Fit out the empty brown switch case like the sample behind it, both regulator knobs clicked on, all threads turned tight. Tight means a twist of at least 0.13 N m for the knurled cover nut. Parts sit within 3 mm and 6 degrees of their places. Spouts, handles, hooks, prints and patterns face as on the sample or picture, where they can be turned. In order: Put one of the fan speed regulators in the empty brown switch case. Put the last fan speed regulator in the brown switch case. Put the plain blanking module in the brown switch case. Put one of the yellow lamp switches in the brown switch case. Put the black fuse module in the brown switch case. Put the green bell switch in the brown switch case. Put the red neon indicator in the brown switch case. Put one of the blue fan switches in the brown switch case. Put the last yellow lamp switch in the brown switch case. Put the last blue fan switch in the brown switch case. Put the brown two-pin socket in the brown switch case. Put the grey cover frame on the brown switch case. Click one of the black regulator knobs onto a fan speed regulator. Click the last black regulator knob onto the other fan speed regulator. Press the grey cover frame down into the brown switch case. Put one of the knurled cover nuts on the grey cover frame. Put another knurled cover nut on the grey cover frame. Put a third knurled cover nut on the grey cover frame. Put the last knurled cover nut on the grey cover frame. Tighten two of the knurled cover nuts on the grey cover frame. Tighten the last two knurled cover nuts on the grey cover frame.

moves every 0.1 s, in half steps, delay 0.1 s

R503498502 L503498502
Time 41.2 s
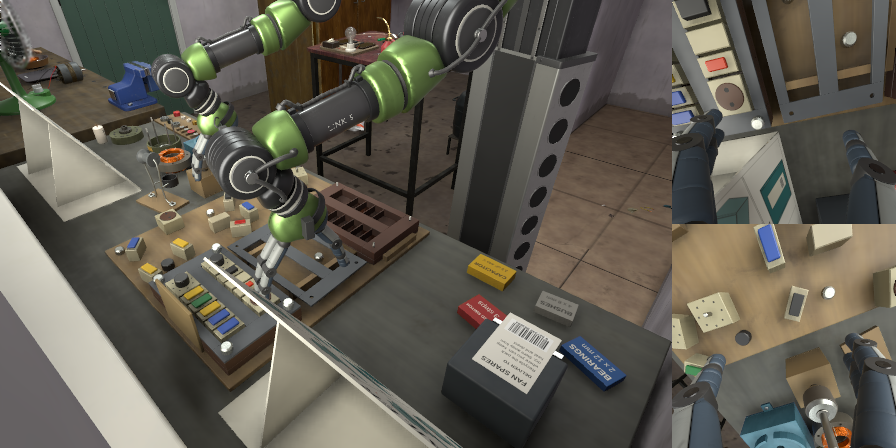C537 R434617471500600500411500454126t500425646i512574647m488574647e491531501 L485617373500600500589500546126t500575645i512426647m488426647e542531403

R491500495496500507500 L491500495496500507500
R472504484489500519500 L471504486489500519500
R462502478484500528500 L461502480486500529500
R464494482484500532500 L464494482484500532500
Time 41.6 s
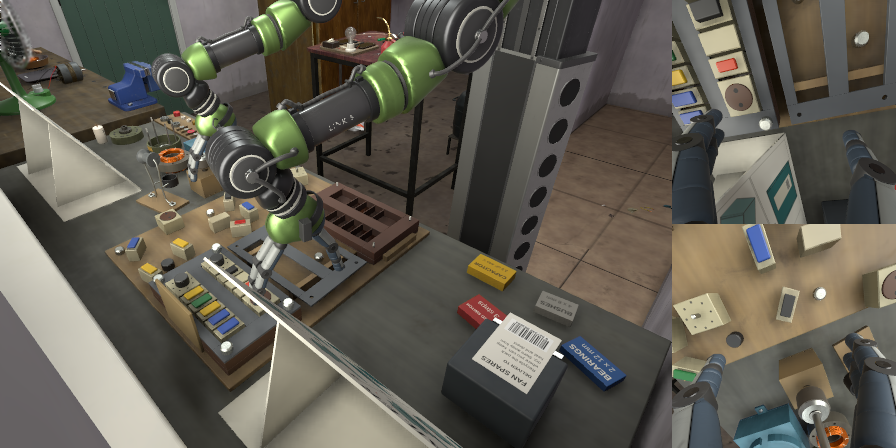C537 R431618469494600497412493454126t500425646i512574647m488574647e491531501 L482618372494600496589507546126t500575645i512426647m488426647e542531403

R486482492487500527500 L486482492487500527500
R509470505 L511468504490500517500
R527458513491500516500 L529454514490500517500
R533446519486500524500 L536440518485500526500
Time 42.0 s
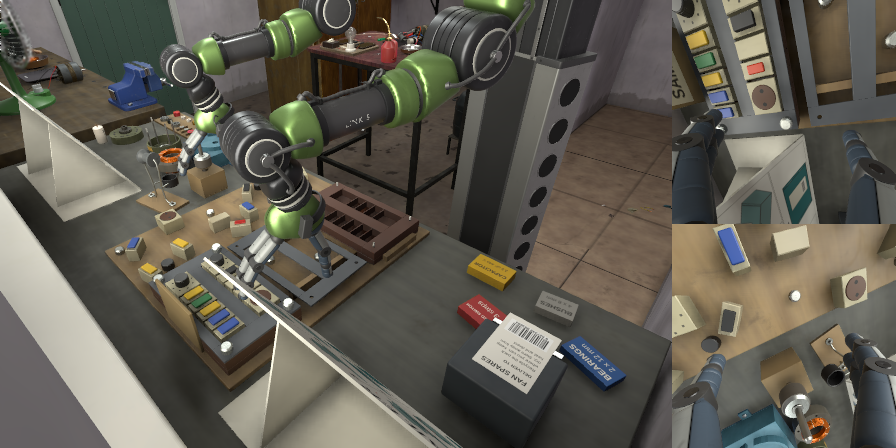C537 R428614468480597490414478455126t500425646i512574647m488574647e499538505 L479614370479597489587523545126t500575645i512426647m488426647e550539407

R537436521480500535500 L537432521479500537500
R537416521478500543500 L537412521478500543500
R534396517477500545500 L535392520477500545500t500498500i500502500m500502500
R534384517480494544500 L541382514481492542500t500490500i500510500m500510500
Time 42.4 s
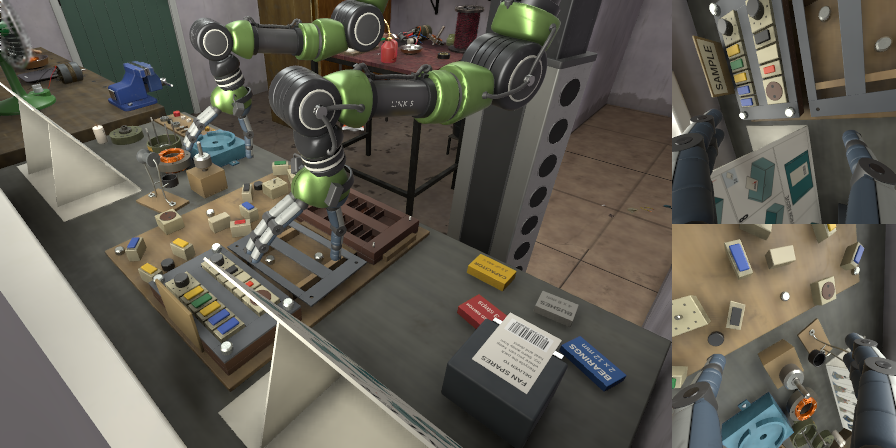C537 R433602471461590480420456459126t500425646i512574647m488574647e516550514 L484602373459589479579546541126t500575645i512426647m488426647e568550416

R538384519485486540500t500501500i500499500m500499500 L549384507486478541500t500488500i500512500m500512500
R545404526500466537500t500510500i500490500m500490500 L562410496501456535500t500489500i500511500m500511500
R554430530516444532500t500503501i500498501m500498501 L575440485517436530500t500489500i500511500m500511500
R563460535535428524500t500500499i500500499m500500499 L585470475533422523500t500489500i500511500m500511500
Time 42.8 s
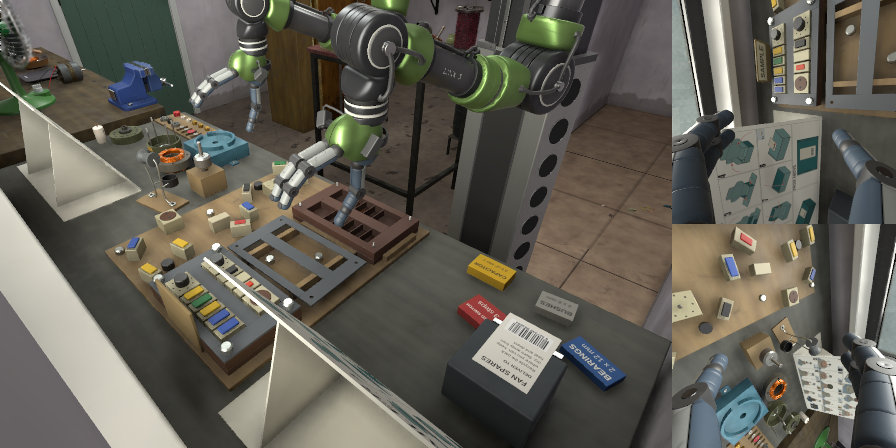C537 R440584474444577468439436453121t500430646i512568647m488568647e531555521 L493583374445576466559564549106t500562646i512439647m488439647e583556424

R571480538545422518500t500503499i500497499m500497499 L591488473542416519500t500489500i500511500m500511500
R578492541551422511500t500503499i500497499m500497499 L596498472547414515500t500499500i500501500m500501500
R585496545554424505500t500505500i500496500m500496500 L603502476549416511500t500500499i500500499m500500499
R594498549554426498500 L611504478550418510500t500499500i500501500m500501500
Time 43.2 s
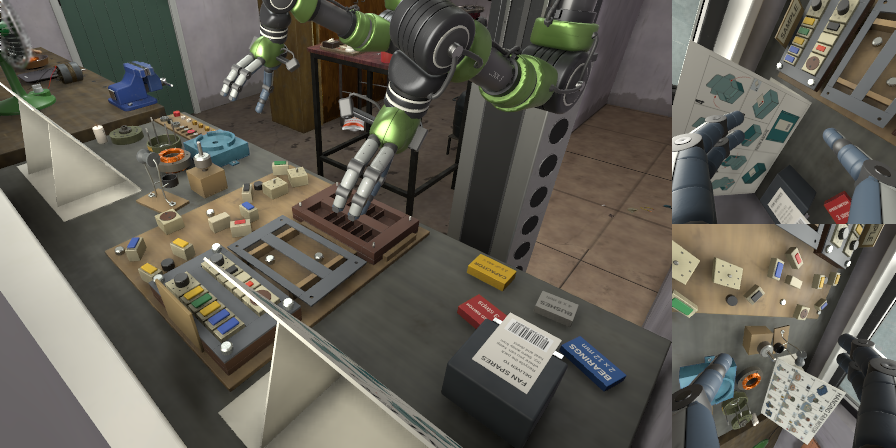C537 R452580480452580464475449418117t500433645i512566647m488566647e542557527 L508581368455580460518552583088t500554646i512448647m488448647e592557427

R604500552554428494500t500506501i500495501m500495501 L620506483548420509500t500493500i500505500m500505500
R612500554550432489500t500501500i500499500m500499500 L627508491543426506500t500496500
R615500553545436486500t500505501i500497501m500497501 L631510500535434504500t500496500
R615500553538442485500t500499500i500501500m500501500 L631514507528442500500t500499500i500501500m500501500
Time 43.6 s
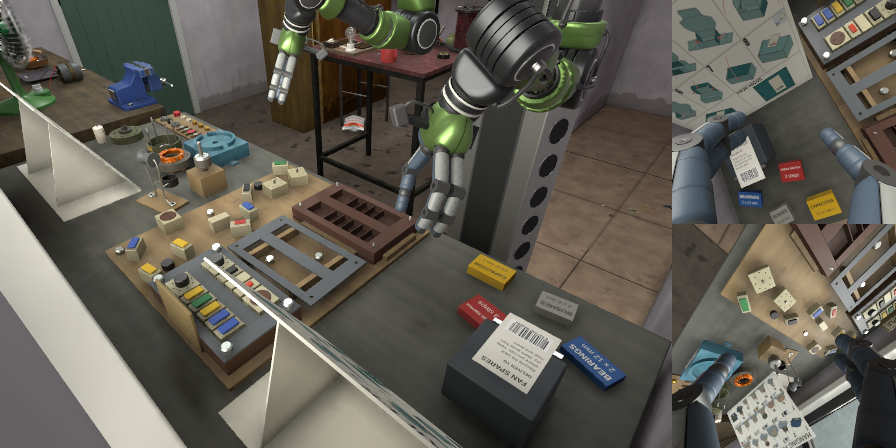C537 R470580489469592474513477403110t500436646i512564647m488564647e552558533 L529582365468589466474527593081t500549646i512451647m488451647e599558432

R615502553534446485500t500504501i500497501m500497501 L629518515522450498500
R615502553530450483500t500508501i500494501m500494501 L628520522515456497500
R614502555526452482500t500511501i500491501m500491501 L628522526510460494500
R610502553526448478500t500496499i500502499m500502499 L626524532507462492500
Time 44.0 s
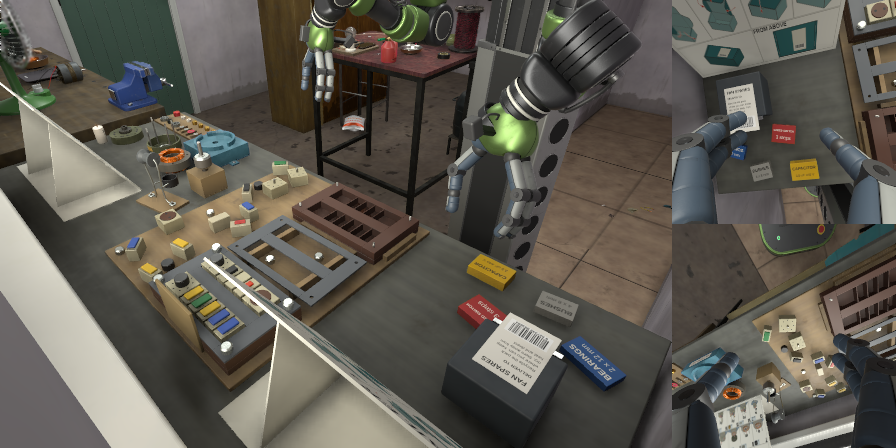C537 R490581498484598486542494410101t500442647i512560648m488560648e564556544 L552586368478593470448515584080t500549646i512452647m488452647e605557444

R605502550527442476500 L625524534505464491500
R585502541523444479500 L622526536503466490500
R561500530516452488500 L618524535501468489500
R534500517507468495500 L600522531500472488500
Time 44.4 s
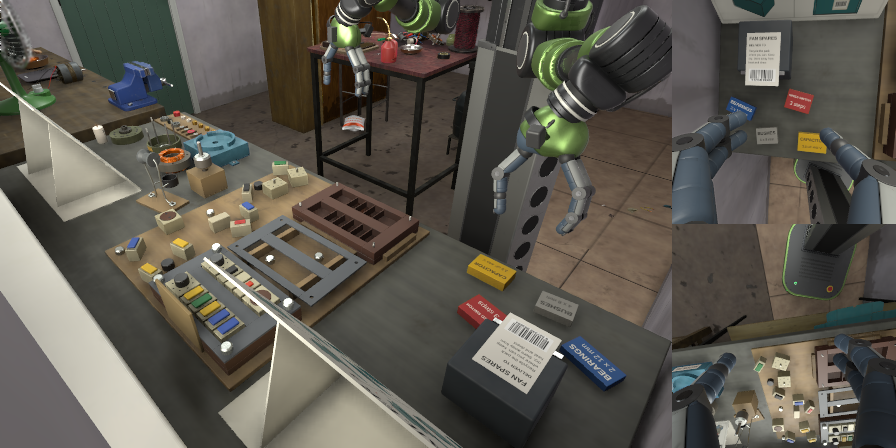C537 R508581506499600498569499428109t500437646i512563647m488563647e571551557 L574590373489595469432515571080t500549646i512452647m488452647e605554459

R517500507 L577516523500480491500
L546510512499488493500
hold
L507502499
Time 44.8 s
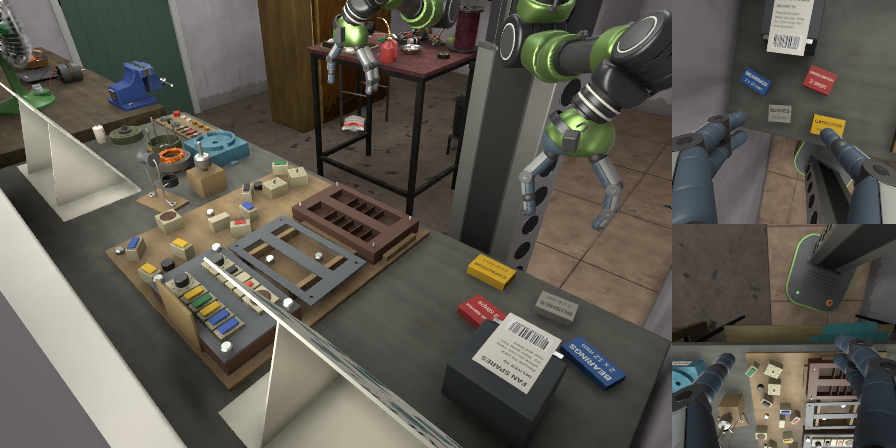C537 R511581508500600500576500435110t500436646i512563647m488563647e573549563 L586593377496595468424518563080t500549646i512452647m488452647e600551468

hold
hold
L502500501
B501499502
B505493510
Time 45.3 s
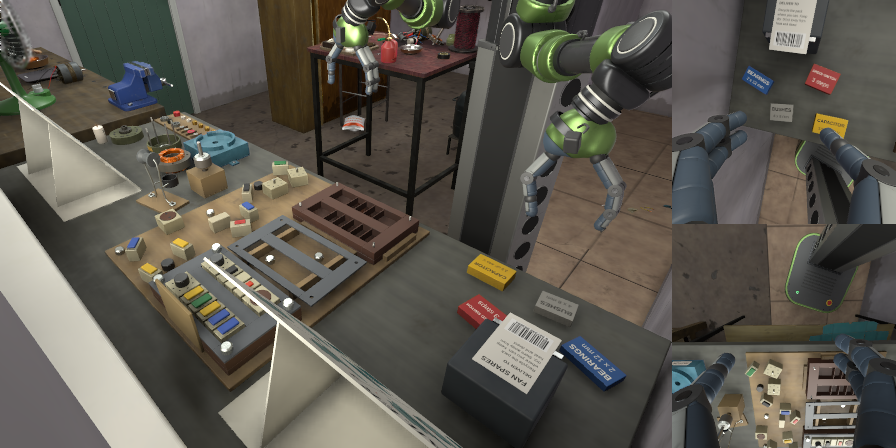C537 R511581508500600500576500435110t500436646i512563647m488563647e573549563 L587593377497595468424519563080t500549646i512452647m488452647e599551468

B511482525
B518471540
B525462553
R487504507498500499500 B530456562
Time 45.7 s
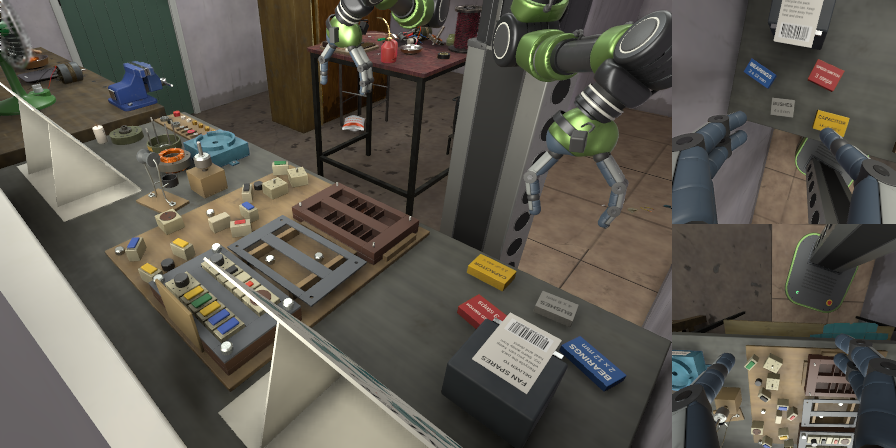C537 R504581505500600501580501441110t500436646i512563647m488563647e561549566 L590593380499595469420518557080t500549646i512452647m488452647e594551473

B533451569
B534450571
B534452570
B531456565
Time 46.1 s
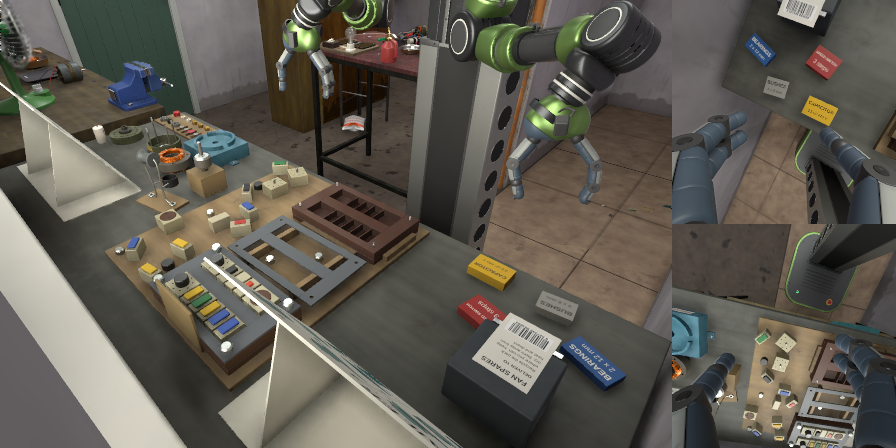C537 R479581500500600500591500458110t500436646i512563647m488563647e525549569 L588593394506595469411519540080t500549646i512452647m488452647e575551484

B527461557
B521469545
B514479531
B506490515
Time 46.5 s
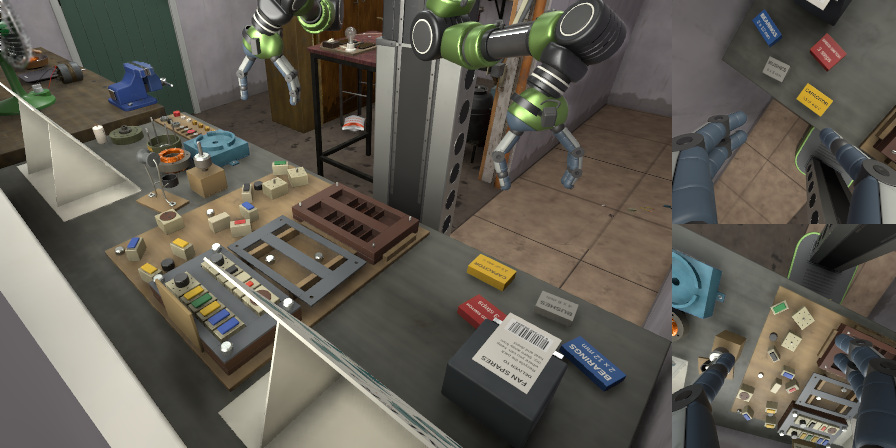C537 R460581488500600500597500474110t500436646i512563647m488563647e494549565 L585593403511595470405519524080t500549646i512452647m488452647e558551490

hold
hold
hold
hold
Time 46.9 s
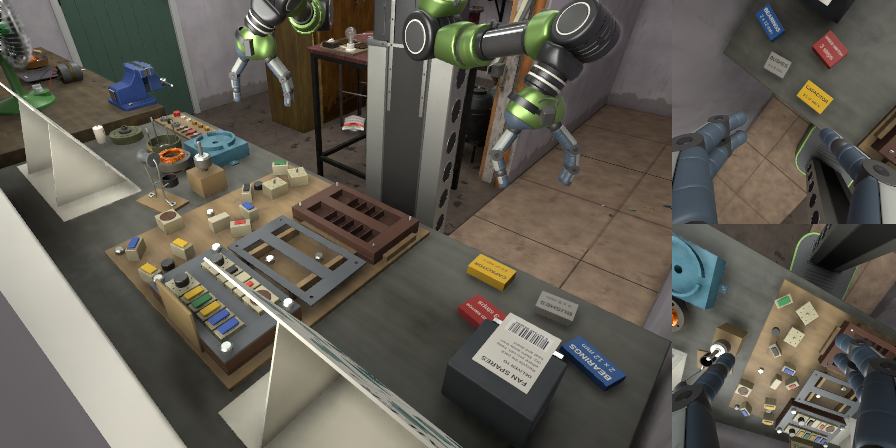C537 R459581487500600500597500477110t500436646i512563647m488563647e489549564 L586593404512595471404519522080t500549646i512452647m488452647e556551491

hold
hold
R497494501e500494500 L497492501e500494500
R502480501e500480500 L502480501e500480500
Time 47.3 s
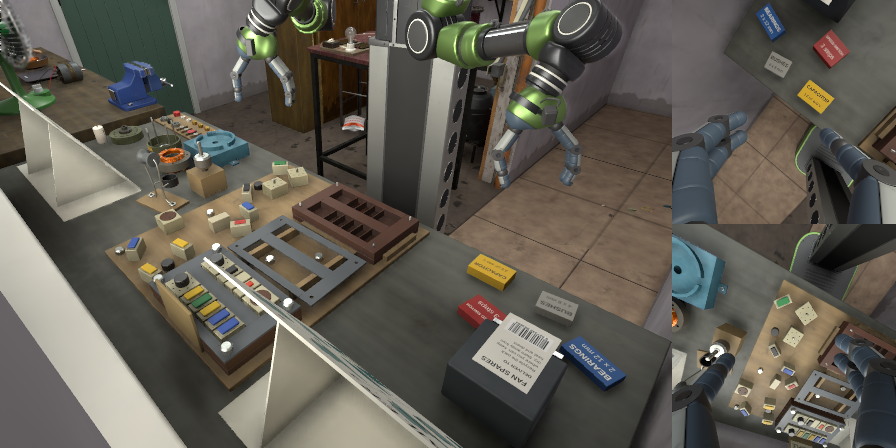C537 R459581487500600500597500477110t500436646i512563647m488563647e490549564 L586593404512595471404519522080t500549646i512452647m488452647e556551491

R504466500e500466500 L504468500e500466500
R504462500e500462500 L504464500e500462500
R502472501e500470500 L502474501e500470500
L500486500
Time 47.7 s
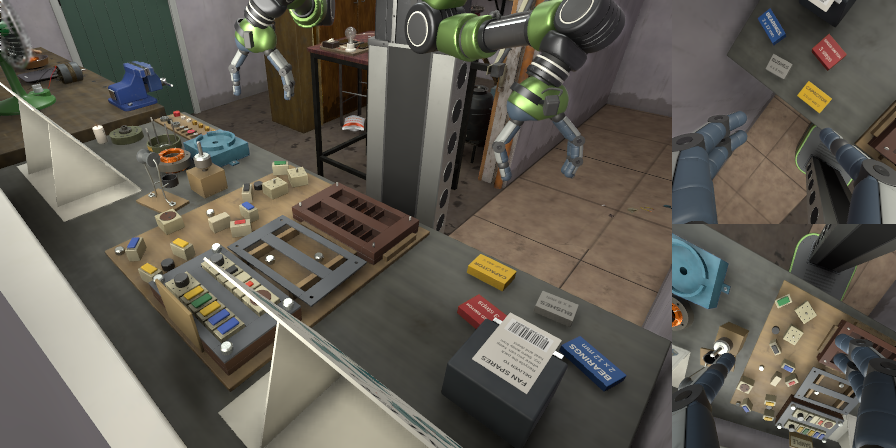C537 R459576487500600500597500476110t500436646i512563647m488563647e489544564 L586588404512595471404519522080t500549646i512452647m488452647e556546491

hold
hold
hold
hold
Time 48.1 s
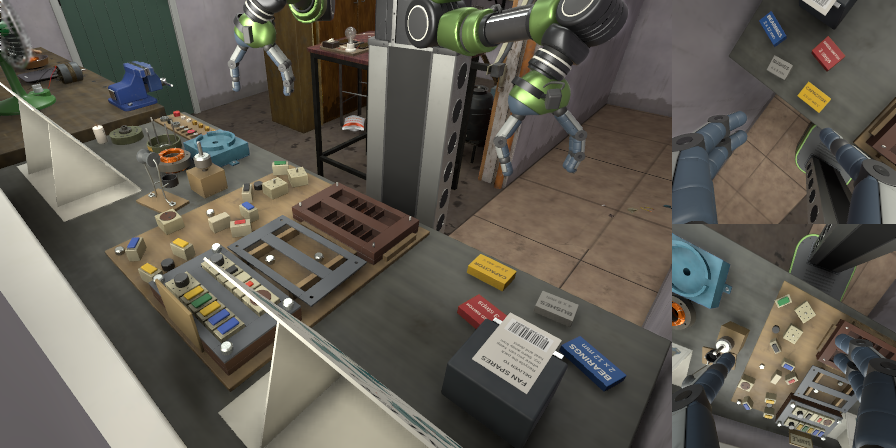C537 R459575487500600500597500477110t500436646i512563647m488563647e490542564 L586587404512595471404519522080t500549646i512452647m488452647e556545491

R503512495500506500500t500504500i500496500m500496500
R503526490500512500500t500511500i500489500m500489500
R504550481500522500500t500511500i500489500m500489500
R503570474500532500500t500511500i500489500m500489500
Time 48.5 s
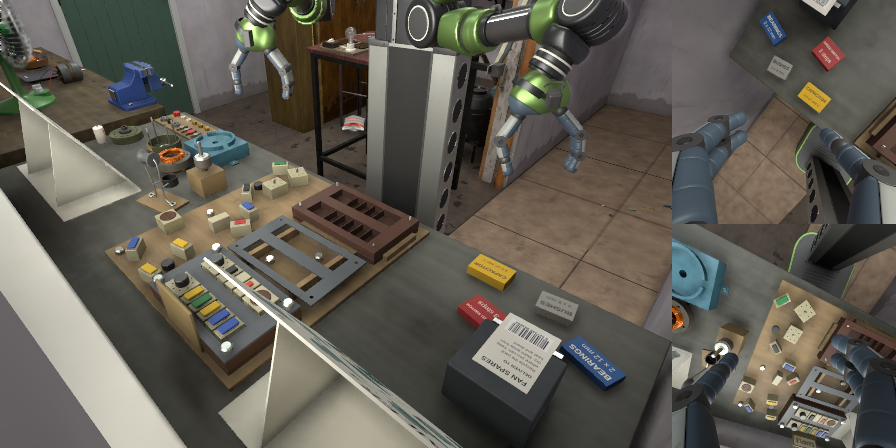C537 R459578486500600500596500472098t500442646i512557647m488557647e489543564 L586587404512595471404519522080t500549646i512452647m488452647e556545491

R504584468500538500500t500511500i500489500m500489500
R507590467500542500500t500511500i500489500m500489500 L500500500
R507592467497542501500t500511500i500489500m500489500
R507594467497542501500t500511500i500488500m500488500
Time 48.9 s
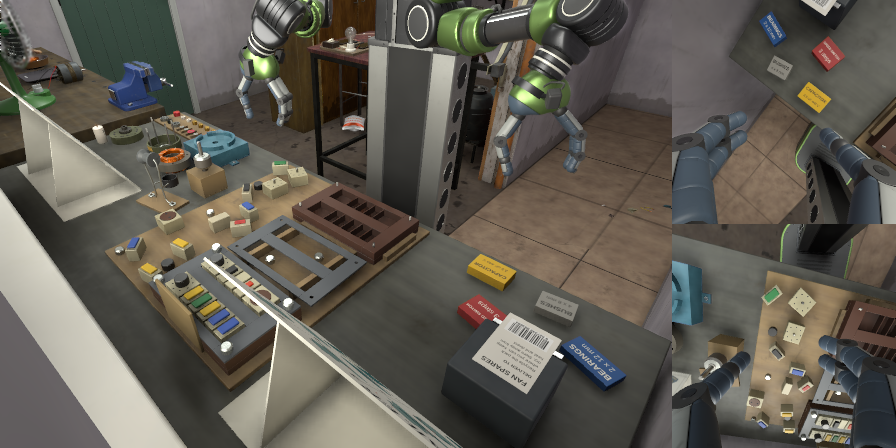C537 R460592480500600500587500452072t500455646i512544647m488544647e488545557 L586587404512595471404519522080t500549646i512452647m488452647e556545491

R507596467496542500500t500502500i500498500m500498500
R507594467496540500500t500506499i500495499m500495499
R505596471500538500500t500501500i500499500m500499500
R504592477503532499500t500505499i500496499m500496499
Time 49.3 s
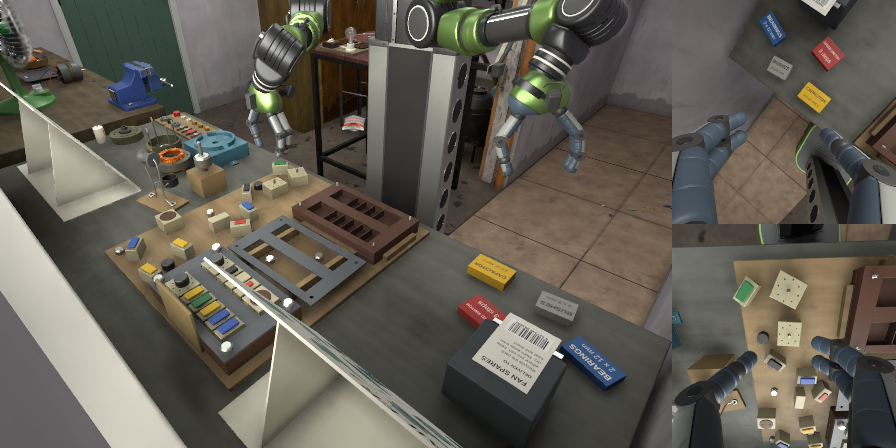C537 R461609474499600498573499432058t500463646i512537646m488537646e487548550 L586587404512595471404519522080t500549646i512452647m488452647e556545491

R502576485504522497500t500502500i500497500m500497500
R501554494503512499500t500504500
R503530499t500501500
hold
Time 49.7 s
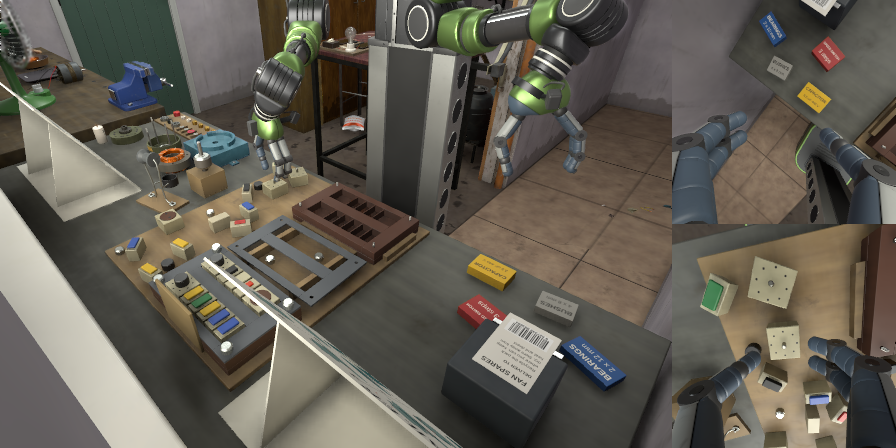C537 R461621472500600500563500423051t500466645i512534646m488534646e486550542 L586587404512595471404519522080t500549646i512452647m488452647e556545491

Rt500499500
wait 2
R500500500
R500502500
R500514500
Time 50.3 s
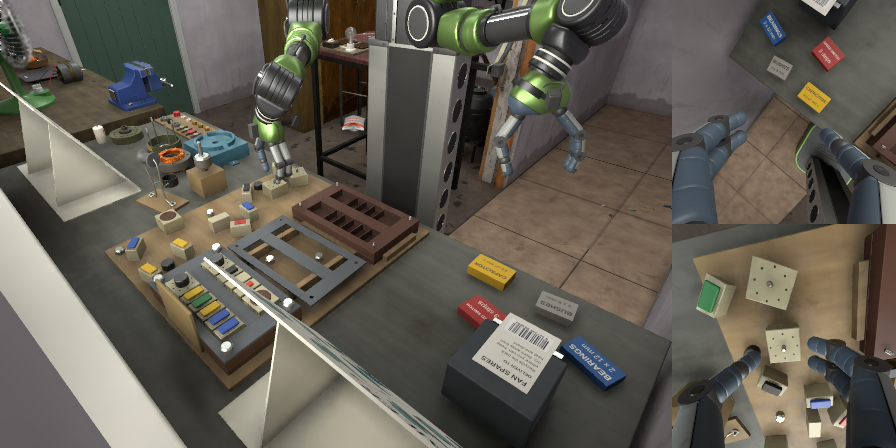C537 R461622472500600500563500423051t500466645i512534646m488534646e486550542 L586587404512595471404519522080t500549646i512452647m488452647e556545491

R500524500
R499532502
R499532502t500504500i500496500m500496500
R502524501t500505500i500495500m500495500
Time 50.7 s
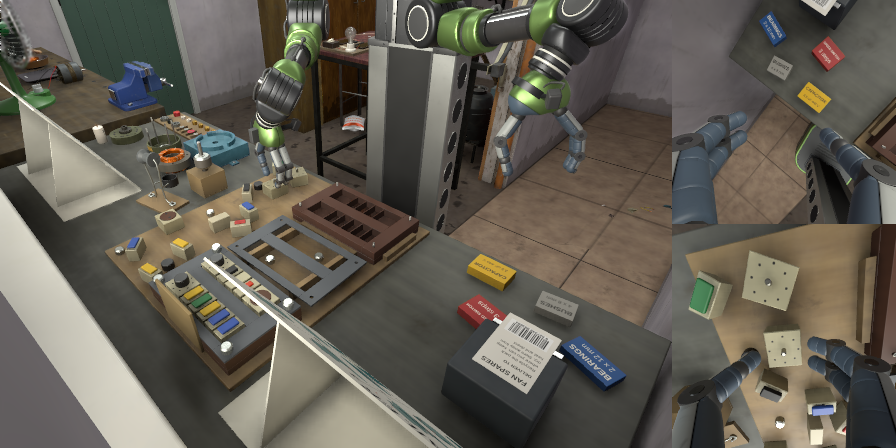C537 R461626472500600500563500423051t500466645i512534646m488534646e486550541 L586587404512595471404519522080t500549646i512452647m488452647e556545491

R502514501
Rt500505500i500495500m500495500
R500502500t500505500i500495500m500495500
Rt500499500i500499500m500499500
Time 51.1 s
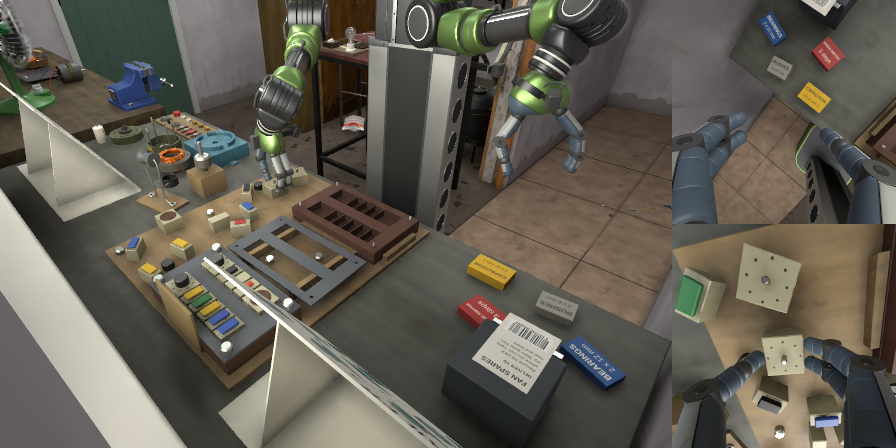C537 R461629472500600500563500423042t500470645i512529646m488529646e485550540 L586587404512595471404519522080t500549646i512452647m488452647e556545491

Rt500504499i500498500m500498500
Rt500508498i500495499m500495499
Rt500512497i500492498m500492498
hold
Rt500511497i500491498m500491498
R502500501
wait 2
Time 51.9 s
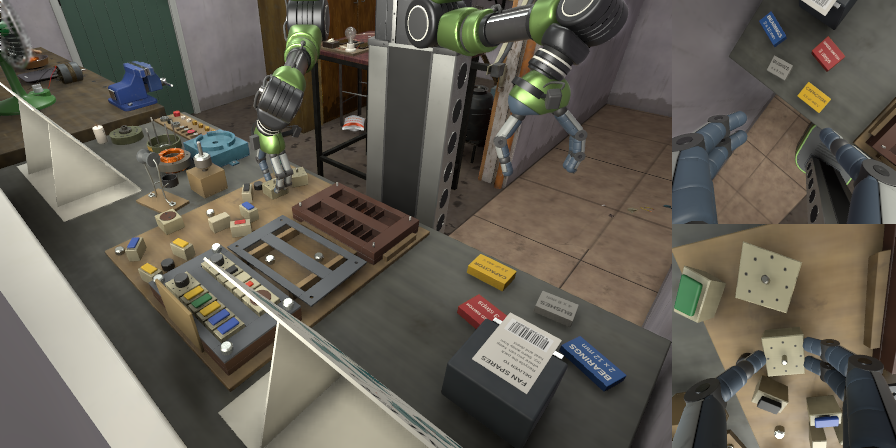C537 R461629472500600500563500423038t500473645i512528646m488528646e485550540 L586587404512595471404519522080t500549646i512452647m488452647e556545491

R502478501
R504456500498496499500
R514424496497486501500
R525408491497470501500
R549424482500446500500
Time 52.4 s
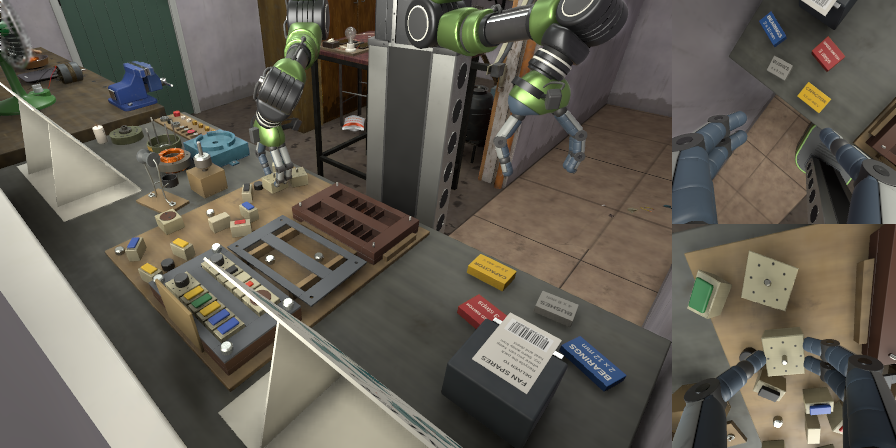C537 R462623471500600499566500424038t500473645i512528646m488528646e485550542 L586587404512595471404519522080t500549646i512452647m488452647e556545491

R569454472502422501500
R583482467502408501500
R588494462500402500500
R590498463501402498500
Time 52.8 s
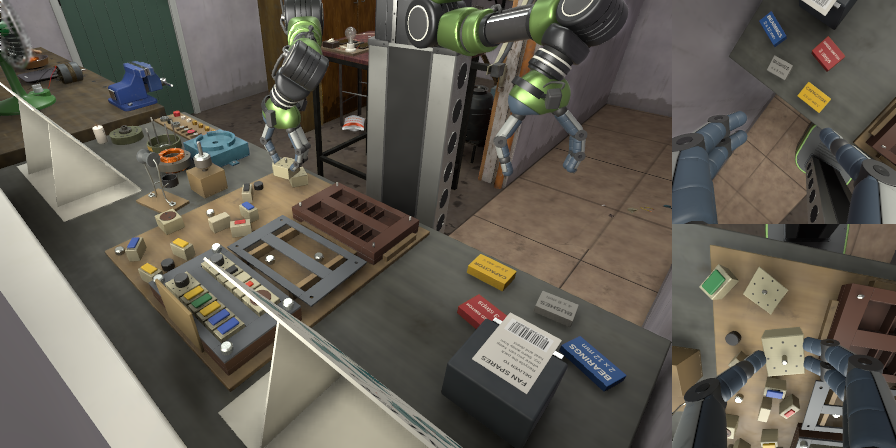C537 R472613467499600500590501456038t500473645i512528646m488528646e481549545 L586587404512595471404519522080t500549646i512452647m488452647e556545491

R588500462501402498500
R587500464501402498500
R587500464498402499500
R587500464498402499500
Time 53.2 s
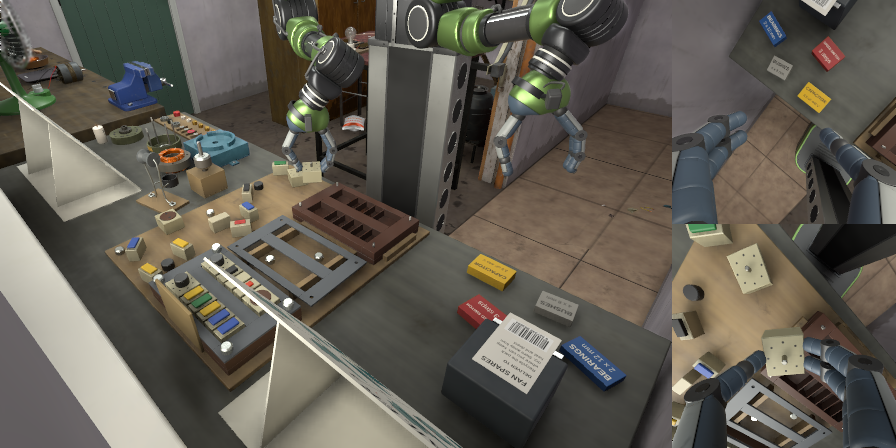C537 R487613460499600501599500514038t500473645i512528646m488528646e476549543 L586587404512595471404519522080t500549646i512452647m488452647e556545491

R581502466498408499500
R563512474498428499500
R542520482499454497500
R521520491499476497500
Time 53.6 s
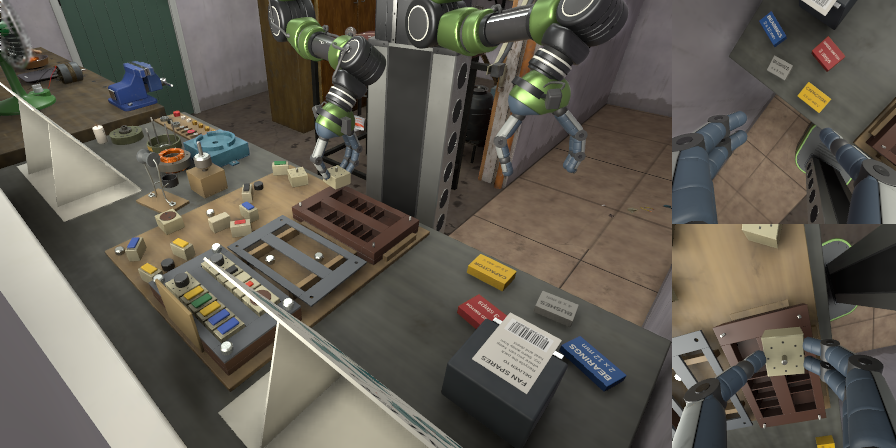C537 R501614454499600500578501563038t500473645i512528646m488528646e474550541 L586587404512595471404519522080t500549646i512452647m488452647e556545491

hold
hold
hold
hold
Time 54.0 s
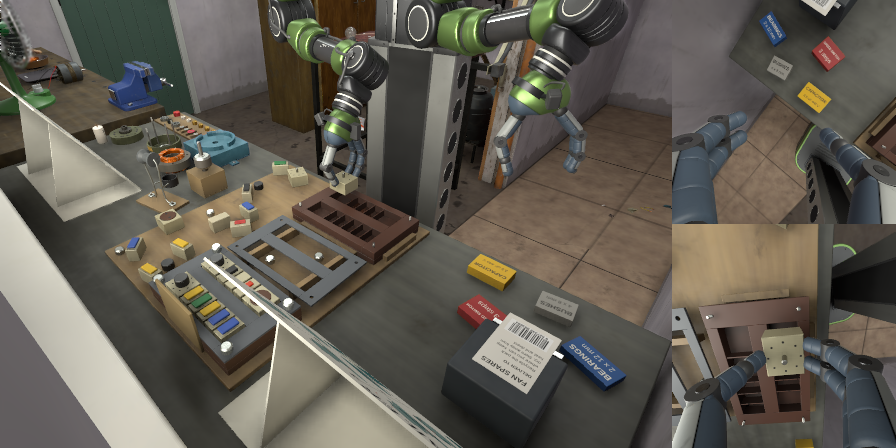C537 R504616453500600500570500571038t500473645i512528646m488528646e474550540 L586587404512595471404519522080t500549646i512452647m488452647e556545491

hold
R499510502502502501500
R499520502
R500526500502502501500
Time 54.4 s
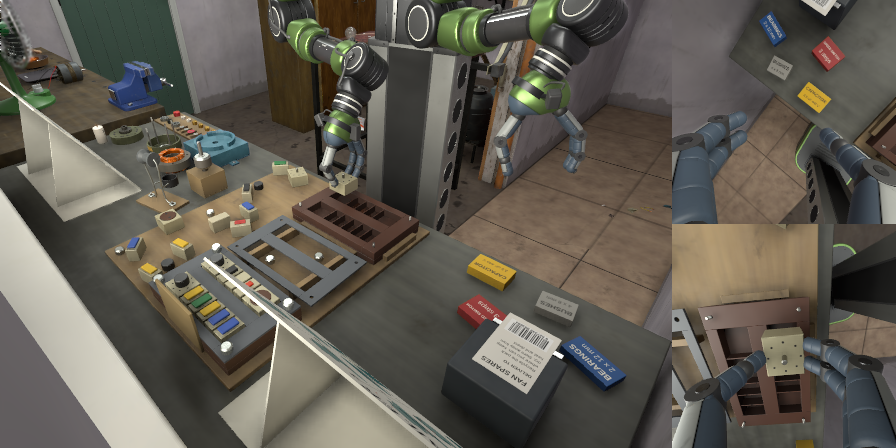C537 R504617453500600500571500570038t500473645i512528646m488528646e474550540 L586587404512595471404519522080t500549646i512452647m488452647e556545491

R500526500
R500524500
R499524502
R499522502
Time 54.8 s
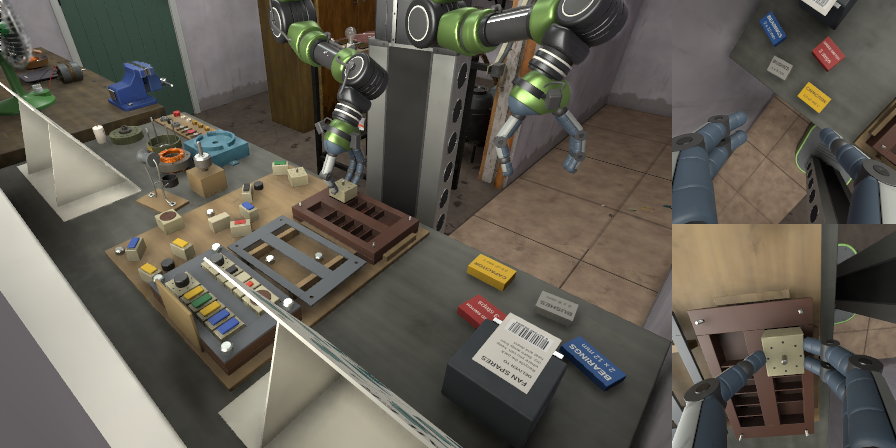C537 R504622453500600501571500570038t500473645i512528646m488528646e475550539 L586587404512595471404519522080t500549646i512452647m488452647e556545491

R500518500
R502512501
hold
hold
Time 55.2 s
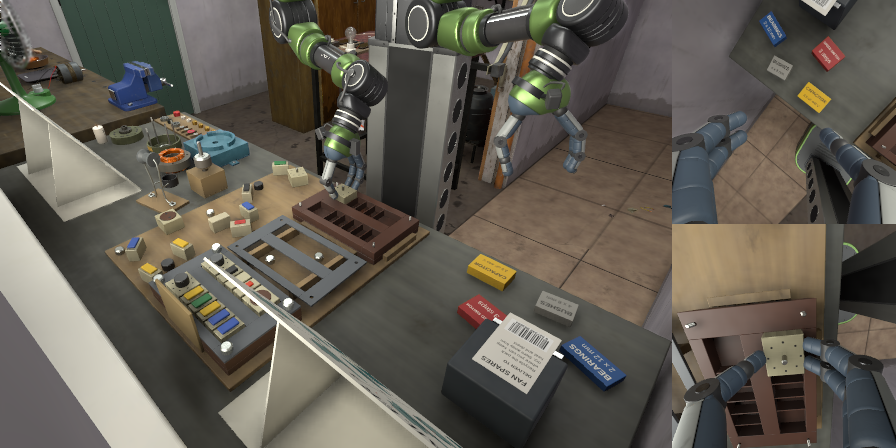C537 R503625453500600501571500570038t500473645i512528646m488528646e475550539 L586587404512595471404519522080t500549646i512452647m488452647e556545491

hold
R500502500t500508499i500493499m500493499
Rt500503500i500498500m500498500
Rt500499500i500501500m500501500
R499496502t500498500i500502500m500502500
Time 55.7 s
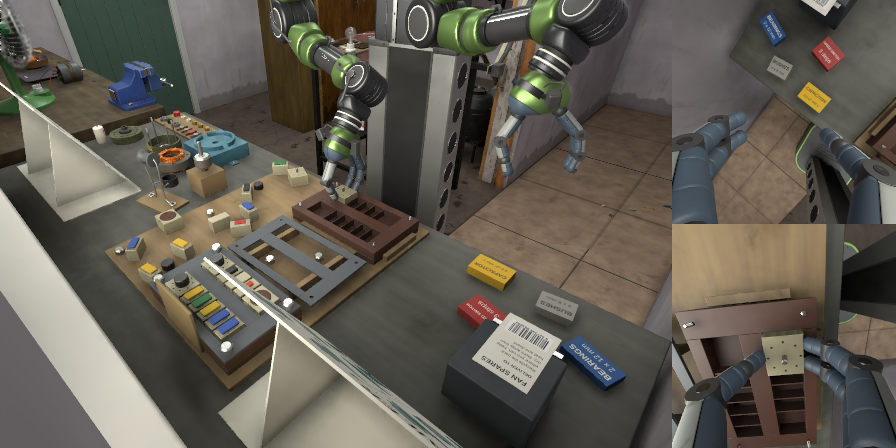C537 R504625453500600501571500570040t500472646i512528647m488528647e475550538 L586587404512595471404519522080t500549646i512452647m488452647e556545491

R499478502t500497500i500503500m500503500
R496460507500502500500t500496500i500504500m500504500
R477448528500512500500
R451450558500524500500t500497500
